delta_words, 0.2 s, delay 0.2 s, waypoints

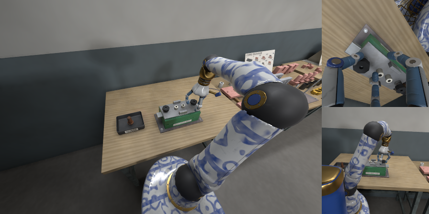R 206 460 468, -9 99 -5, -85 -10 -51, 63, tips 0 -39 146, 35 20 147, -34 20 147. Base. Head -18 46. Camera 604, 0 72 70, 100 0 0

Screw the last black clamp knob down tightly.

R right 6 down 4 away 38 tipaway 3 tipright 5 open 1t500500500i500499500m500500500 B500500499
